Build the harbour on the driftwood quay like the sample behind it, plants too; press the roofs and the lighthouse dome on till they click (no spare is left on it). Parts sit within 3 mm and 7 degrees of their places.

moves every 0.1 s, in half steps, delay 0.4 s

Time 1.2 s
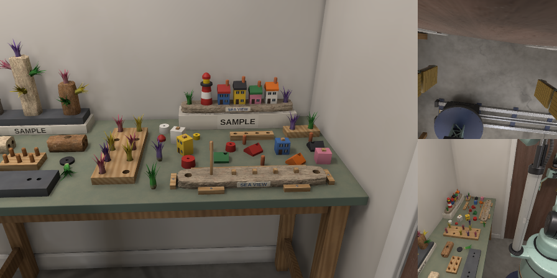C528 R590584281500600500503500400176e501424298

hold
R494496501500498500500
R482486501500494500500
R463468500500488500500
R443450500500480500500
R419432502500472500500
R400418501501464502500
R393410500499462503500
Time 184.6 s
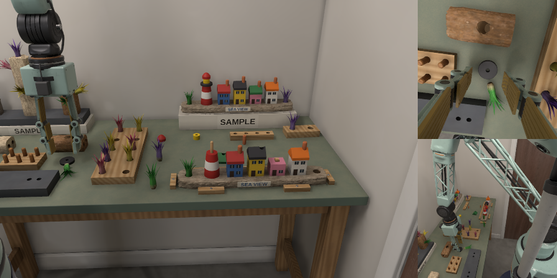C528 R391621474500600491600500503062e391424449

R501526502
R500528500
R500528500
R500522500
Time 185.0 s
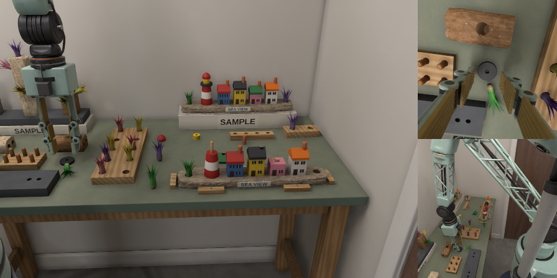C528 R391622474500600491600500503052e391424450

R500512500
hold
R500502500
hold
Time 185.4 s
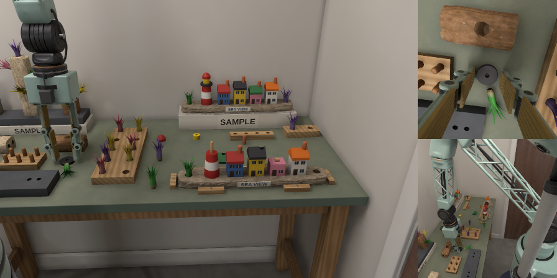C528 R391629475500600491600501503052e391430456

hold
R500500500500500500460
R500500500500500500460
R500500500500500500460
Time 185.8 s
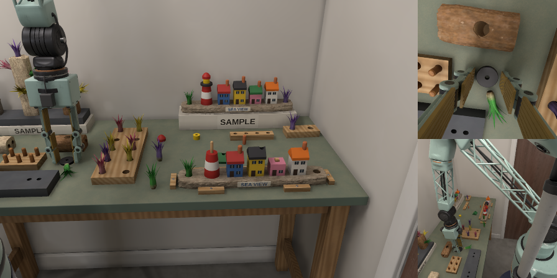C528 R391630475500600491600500503052e391431457

R500500500500500500460
R500500500500500500490
R500500500500500500490
R500500500500500500490
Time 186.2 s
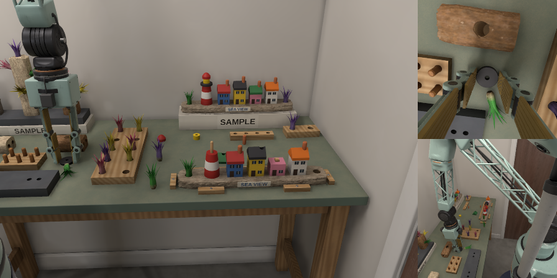C528 R391630475500600491600501503043e391431457

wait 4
R500490500
R500480500
R502462499
R503446498500502500500
R515426494500506500500
R532416491497512499500
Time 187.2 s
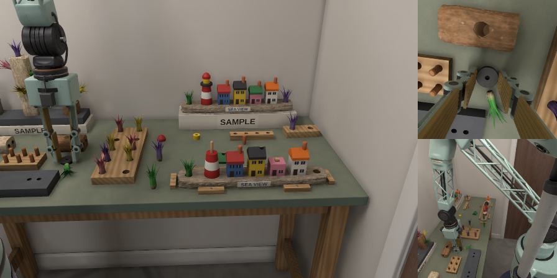C528 R391629475500600492600500503042e391430456

R557412487497520499500
R576414480497526499500
R596426474498532501500
R605442471497538499500
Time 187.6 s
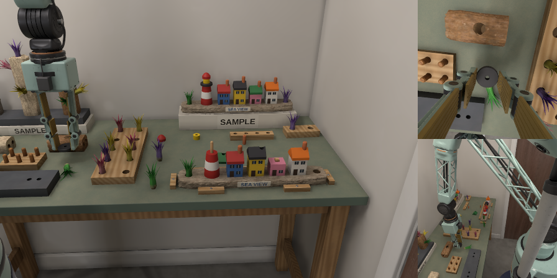C528 R394615474500600493600500500042e392421446

R610462471496540497500
R608478472495538496500
R611494472497538495500
R612500472497538495500
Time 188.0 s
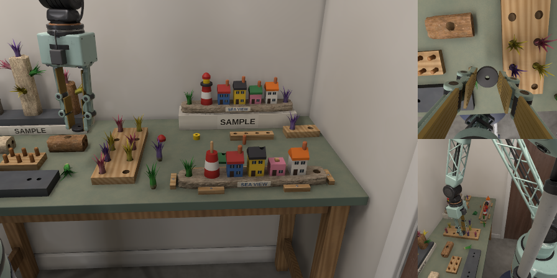C528 R414597469496600493597502475042e407406425

R611502470498538497500
R611502472498538497500
R611502472497538495500
R610502471497538495500
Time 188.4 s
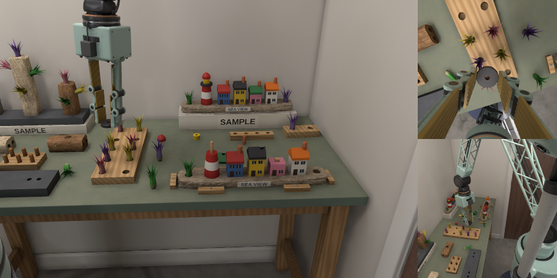C528 R434594464493600493587502451042e418405419

R610502471497540495500
R610502471497540495500
R611502472499538494500
R610504471500538496500
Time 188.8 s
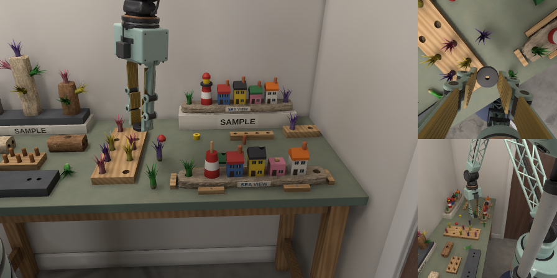C528 R458593458491599495570502429042e434406414

R604504474498536497500
R596504476498532497500
R576504480497526495500
R557508484499520494500
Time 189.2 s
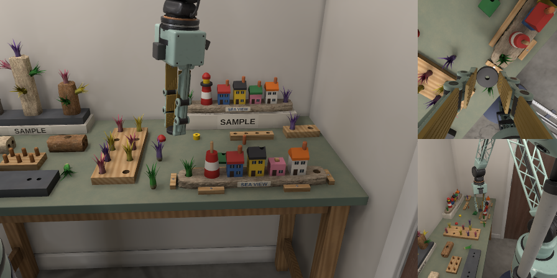C528 R482593452490600497546502411042e448408409

R533516493500512496500
R517518497
hold
R500502500499500498500
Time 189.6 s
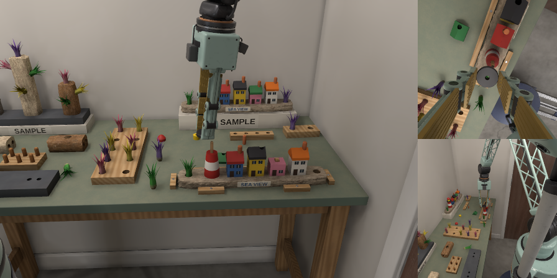C528 R500594447490599499525501403042e459411404

hold
hold
R500504500
R500506500498500501500
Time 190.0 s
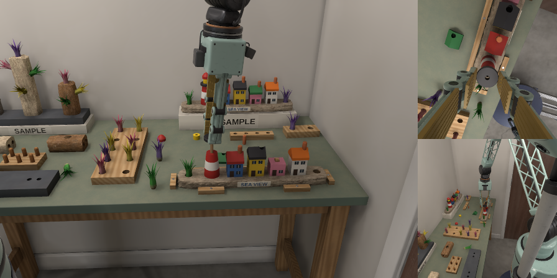C528 R503596447491600499522501402042e463413404

R500510500
R500514500
R500512500
R500508500
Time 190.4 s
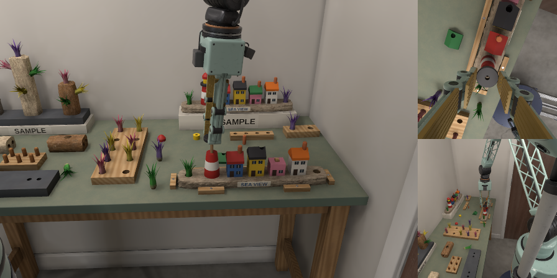C528 R503597447491600499522501402042e463413405

hold
hold
hold
R500506500
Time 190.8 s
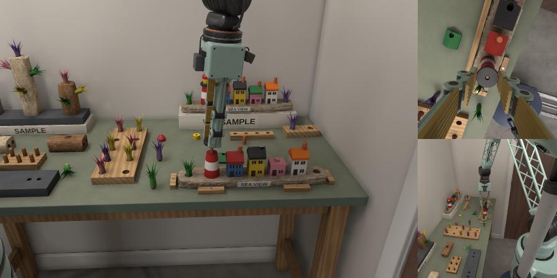C528 R503599447491600498522500402042e464415406

R500514500
R501524502
R500528500
R500526500
R500518500
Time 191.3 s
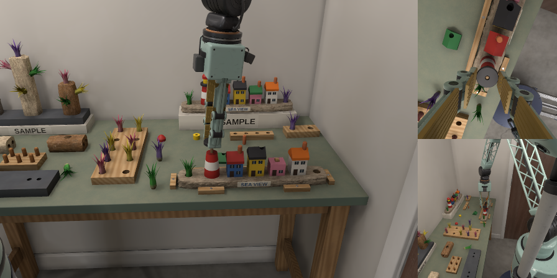C528 R503600447491600498522500402042e464415407

R500508500
hold
hold
R500502500500500500512
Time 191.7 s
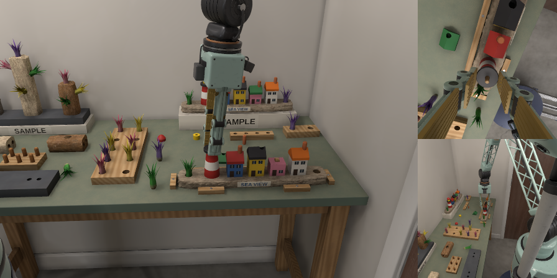C528 R503605447491600498522500402042e467419409

hold
hold
hold
hold
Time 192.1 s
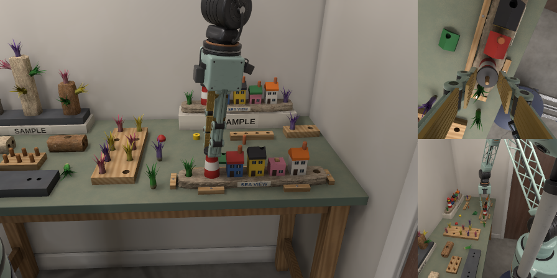C528 R503606447491600498522500402042e468419410

hold
R500492500500500500496
R500480500
R498462505
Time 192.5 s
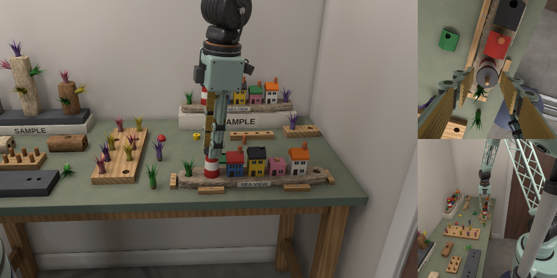C528 R503606447491600498522500402054e468419410

R498450513
R494442531500500500500
R490442552499500498500
R485456575499500498500
R482472595501500497500
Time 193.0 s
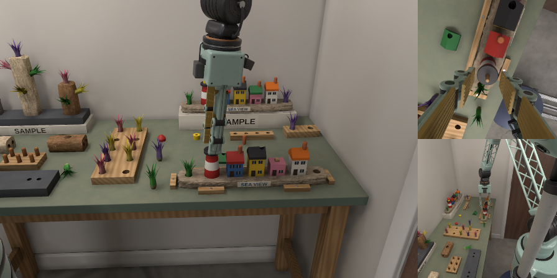C528 R503602447491600499522500402050e465417408

R481490605501500497500
R477502607503500496500
R478518608503500496500
R480534607503502496500
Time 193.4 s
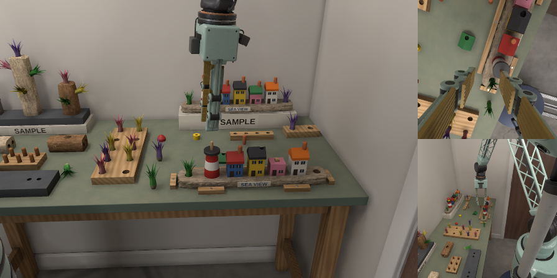C528 R501590458493600498522500402050e457412408

R480552612504502495500
R480566607
R481576598505500497500
R484580582507500496500
